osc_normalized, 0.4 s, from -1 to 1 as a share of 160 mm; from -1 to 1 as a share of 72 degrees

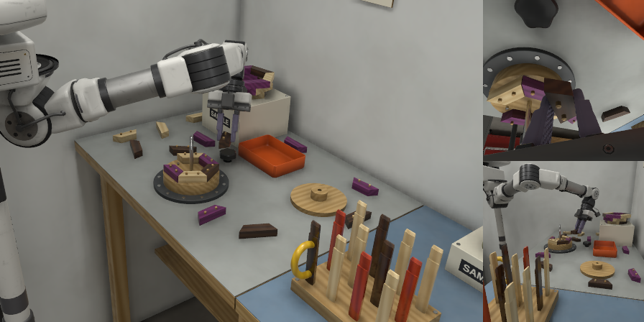R 734 5 973, -30 -31 -90, 70 -71 1, 25. Base. Camera -29 -1026 1587, 55 69 -47, 80 -60 5

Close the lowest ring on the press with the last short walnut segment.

[-0.472, 0.307, -0.041, -0.003, 0.003, -0.121, 0.99, 0.000, 0.000, 0.000]
